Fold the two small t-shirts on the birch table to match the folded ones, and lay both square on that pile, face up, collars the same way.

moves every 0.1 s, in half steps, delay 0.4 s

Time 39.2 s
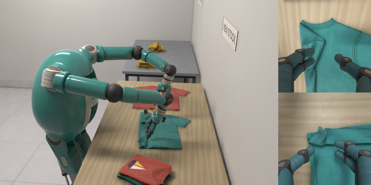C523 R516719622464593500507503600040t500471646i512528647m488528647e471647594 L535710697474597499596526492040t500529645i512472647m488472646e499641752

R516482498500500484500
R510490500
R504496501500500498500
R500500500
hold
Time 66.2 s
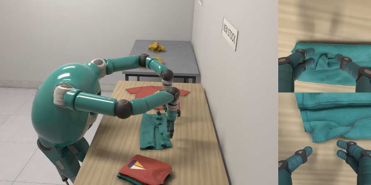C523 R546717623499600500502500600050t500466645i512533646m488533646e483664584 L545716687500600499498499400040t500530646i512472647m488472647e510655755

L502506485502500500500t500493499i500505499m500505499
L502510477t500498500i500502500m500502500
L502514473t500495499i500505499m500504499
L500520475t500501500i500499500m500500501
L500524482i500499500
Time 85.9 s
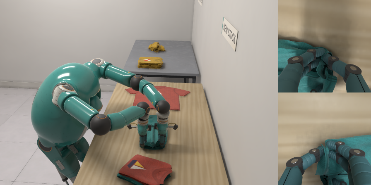C523 R507732613502600509508491599001t500493645i512511646m488512647e459667550 L532733611500600501491501400000t500504645i512493647m488486644e500666677

hold
hold
R499506496
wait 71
R500500498 L500502500498500500500
R500494498497500503500 L500494500
R500488500494500501500 L500488500496500501500
R500482502 L500480502t500480488
R499476504496500501500 L500476506496500499500
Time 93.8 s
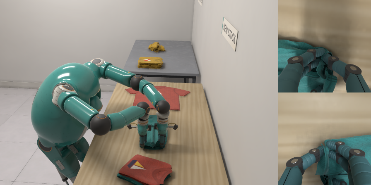C523 R507732613502600509508491599001t500493645i512511646m488512647e459667550 L532733611500600501491501400000t500504645i512492647m488486644e500666678

R500472506494500501500 L500474506494500500500
R502470510492500500500 L502472508494500501500
R503470512492500500500 L501470512494498501500
R502468516492500502500 L500468516494500501500
R501466520492500502500 L500466518492500502500
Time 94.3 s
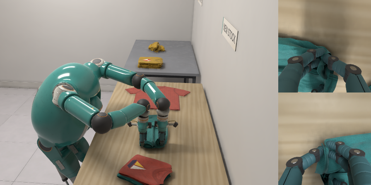C523 R507727613500600505508495600001t500493645i512511646m488511646e461664552 L532728612500600498491498400000t500503645i512492647m488486644e504663683

R502462524492500502500 L502464524492500502500
R503462528492500500500 L503464528492500502500
R504462532492500500500 L502464533492500502500
R505462536490500502500 L503464538492500502500
R505462544490500502500 L504462542492500500500
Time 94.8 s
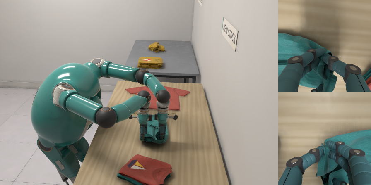C523 R507719617500600498508502600001t500493645i512511646m488511646e465660556 L532720615499600492492492401000t500503645i512492647m488486644e508660691

R504464550490500500500e534470553 L504464549492500500500
R505466552490500500500e531454560 L503466553492500502500
R504468557488500501500e527436566 L504468557490500502500
R505472561488500501500e525438574 L505472561490500502500
R506478565490500500500e522448579 L506480565490500502500
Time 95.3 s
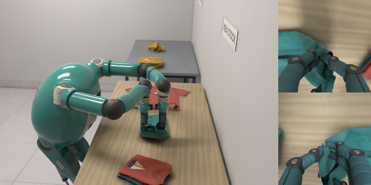C523 R508708627499599489508511599001t500493645i512511646m488511646e475652569 L533708625499599484491484402000t500503645i512492647m488487644e514655709

R506480566490500500500e519456584 L506482565490500500500
R507484568490500500500e516464589 L504486567490500500500
R507490568490500500500e510466590 L505490569490500502500
R507494568490500500500e505468594 L505494569490500502500
R504502567488500501500e503480594 L504502567492500502500
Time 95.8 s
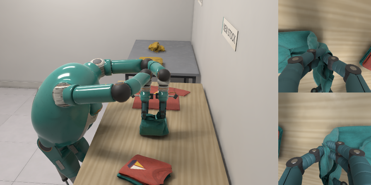C523 R510700643498598479507521597000t500493645i512510646m488511646e482638590 L535700641498597474492474404000t500503645i512492647m488487644e516654731

R504508565488500501500e497486596 L506508565492500502500
R505512561490500500500e492492593 L505514561490500502500e489504538
R506514558490500500500e493506586 L506514556490500500500e477516563
R503522553490500500500e495524580 L503522555490500500500
R504524549490500500500e490524577 L502522551490500500500
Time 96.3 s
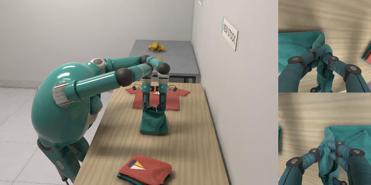C523 R511698662497595468507532594000t500493645i512510646m488511646e483631616 L536699660497594466492466406000t500503645i512492647m488487643e511655752

R505524544492500500500e483516574 L502524543492500500500
R502528541492500500500 L503530538492500502500
R502530534492500500500 L502530534492500502500
R501534529490500500500 L503532530492500500500
R502532524492498500500 L502532524492500500500
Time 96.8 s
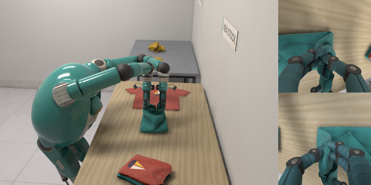C523 R512704676496591459507541591000t500493645i512510646m488511646e480635638 L537704674497590457493457410000t500503645i512492647m488487643e505659767

R501530520492498500500 L500532518492500502500
R501530514492500500500 L501530514494500501500
R501530512494500500500 L501530512494500500500
R500528510494500500500 L500528510494500500500
R500528508494500501500 L500526508496500501500
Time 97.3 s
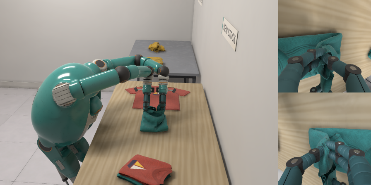C523 R513712684496587452507549587000t500493645i512510646m488511646e476646652 L538712682496587451493450413000t500503644i512492647m488487643e499663775

R501524504494500501500 L500522506496500501500
R500520502496500499500 L500522502
R499518502496500499500 L500518502498500500500
R499514502 L500514500496500501500
L500508500
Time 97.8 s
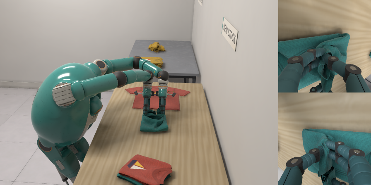C523 R513719687495584446506554584000t500493645i512510646m488511646e471657661 L538720685496584446493446416000t500503644i512492647m488487643e497666778

R500502500 L500504500
hold
hold
R502498500502500500500 L500496500504500499500
R502494501504500501500 L500492502506500499500
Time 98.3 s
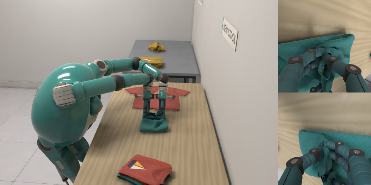C523 R513723687495583444506556583000t500493645i512510646m488511646e469661664 L538723685495583444494444418000t500503644i512492647m488487643e496668778

R501490504508500500500 L501490504508500498500
R500488508510500500500 L500488510510500500500
R501486514512500499500 L502488516512500499500
R499490523514500499500 L503488522512500499500
R500494527514502499500 L502492526514500499500
R503498528514500499500 L503498528514500499500
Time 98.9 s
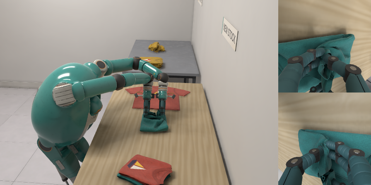C523 R513721688495585448506552585000t500493645i512510646m488511646e472656660 L538722686496585448493448415000t500503644i512492647m488487643e497666778

R502504526514500499500 L503504528514500499500
R502508524514500499500 L504508524514500499500
R500510518512500499500 L502510518512500499500
R501512512510500500500 L501510512510500500500
R501510506508500500500 L500510506510500500500
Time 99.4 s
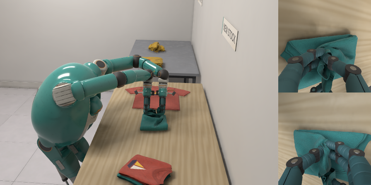C523 R513720694496591458507542590000t500493645i512510646m488511646e472654660 L539720692497591458492458410000t500503644i512492647m488487643e497663778

R500508502506500499500 L500508502
R500504500504500499500 L500504500504500499500
L500502500
hold
hold
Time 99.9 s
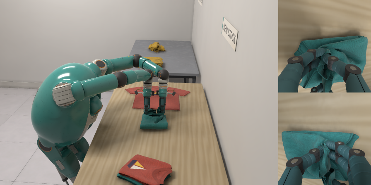C523 R514722699497594467507533594000t500493645i512510646m488511646e473654658 L540723697498595468492468406000t500503644i512492647m488487643e498663777

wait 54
R499502504t500521488 L500502502
R500502506t500513492i500490495m500488495 L501502506t500489492i500513493m500503499
R501502506t500493498i500506499m500505499 L500502508t500509499i500494498m500492502
R501502506502500500500t500477500i500520500m500519500 L500502506t500526501i500479499m500482503
R501502504508500498500t500477501i500522501m500521500 L501500504508500500500t500526502m500481502
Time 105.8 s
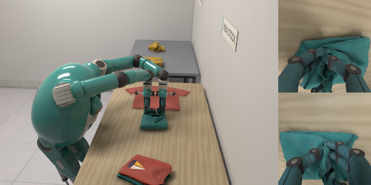C523 R514723699497595469507531595000t500493645i512510646m488511646e474653656 L540723697498595470492469405000t500503644i512492647m488487643e498663777

R500500502516500498500t500478501i500518501m500518500 L501500504516500500500t500524501i500479500m500487501
R502498501520500499500t500490500m500509500 L500498502518500500500t500511500i500489500
R500498502520500499500i500503500 L500498502520500499500
R499498504520502499500 L500498502520500499500
R500498502520502499500 L500498502520500497500e517488475
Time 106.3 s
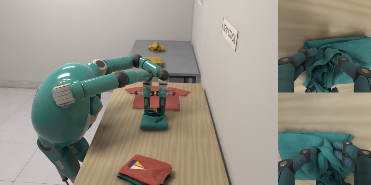C523 R514723701498597475508525596042t500470645i512530646m488530646e476652654 L540724699498597475492475404041t500529645i512473646m488469646e499662776

R500498502520500499500 L501496504520500497500
R500498502520500497500 L500496502518500500500
R500498502520500497500 L500498502518498500500
R500496502520500499500 L500496502520500499500
R500496502518500500500 L500496502520500499500
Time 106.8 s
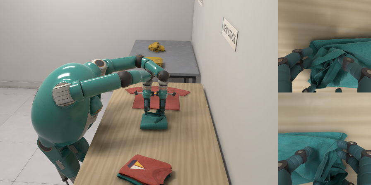C523 R514723702499600492508508599050t500466645i512533646m488533646e481647643 L540723699500600492491492401050t500534645i512467646m488467646e502661771

R500496502518500500500 L500496502520500497500
R500494502520500499500 L500494502520500497500
R500494500520500497500 L500494500518500500500
hold
R500500500 L500500500504500499500
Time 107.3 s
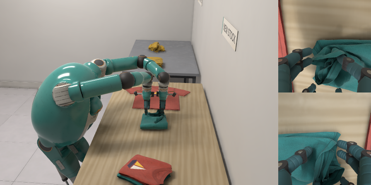C523 R514722703501600510508490599050t500466645i512533646m488533646e484645632 L540722701500600510492510401050t500534645i512467646m488467646e507660763

hold
hold
hold
hold
hold
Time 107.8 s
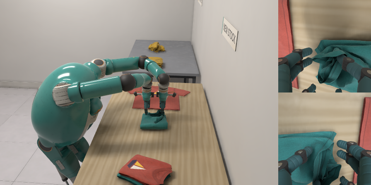C523 R514721703502598520508480598050t500466645i512533646m488533646e486645624 L540722701502598521492521402050t500534645i512467646m488467646e509659758

R500502502504500501500 L500500502502500501500
R501502504506500500500 L501500504506500500500
R501502504508500498500 L503500503508500498500
R501500506508500498500 L501498506508500498500
R502500508508500500500 L500498508508500500500
R502502508508500500500 L502500508508500500500
R502504510510500500500 L502500510508500500500
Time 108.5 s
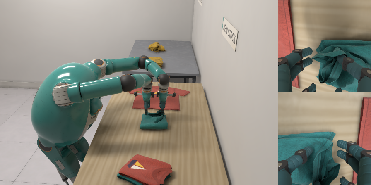C523 R514721704502597523508477597050t500466645i512533646m488533646e486646623 L540722701502597523492523403050t500534645i512467646m488467646e510659757

R501502512510500500500 L503500512510500500500
R501502512510500500500 L501500514510500500500e502492493
R501502514510500500500 L501500514510500500500e502486493
R502504516510500500500 L504500516510500498500e502484493
R502504518510500500500 L502502516510500498500e500488500
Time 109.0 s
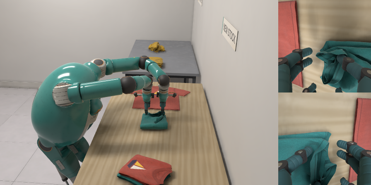C523 R515722706502595531508468595050t500466645i512533646m488533646e487648620 L541721704502595531492531405050t500534645i512467646m488467646e510659755

R503502520 L503500520506500499500e499490502
R501502522504500499500 L504502524504500501500
R503504528 L505502528
R504506534 L504506532
R505504536 L505504536
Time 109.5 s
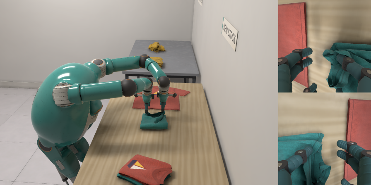C523 R515722711503592540508460591050t500466645i512533646m488533646e487651620 L541722708503592539492540408050t500534645i512467646m488467646e510655755

R502504534 L503504536
R502504533 L502504533
R503502528 L503502528
R503500522 L503500522
R502496518 L502498516
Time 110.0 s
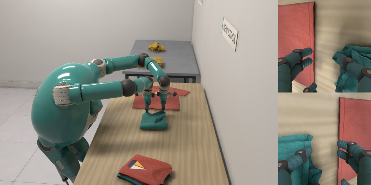C523 R516723719503591541508459591050t500466645i512533646m488533646e486654629 L543722717503591541492541409050t500534645i512467646m488467646e508655761

R501490514 L501492512
R500484510 L500484510
R500478510 L500478508
R500474508 L502474508
R501472506 L501472506
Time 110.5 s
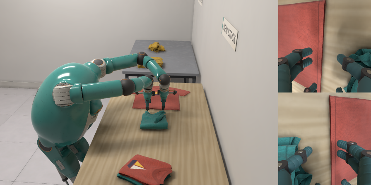C523 R517723726503591541508459591050t500466645i512533646m488533646e484655635 L543722723503591540492541409050t500534645i512467646m488467646e506654765

R500474502 L501474504
R500484502 L500486502
L500496500
hold
hold
